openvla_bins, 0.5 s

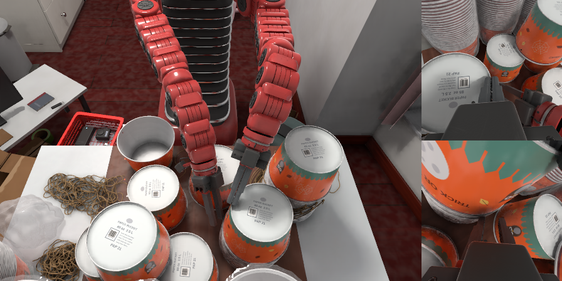R 16 212 779, 21 95 24, -59 32 -75, 24. L 53 138 671, -32 92 24, -93 -35 10, 1. Camera 1407, 2 -59 -81

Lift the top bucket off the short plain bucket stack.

127 129 129 128 128 128 77 128 119 115 128 128 128 2
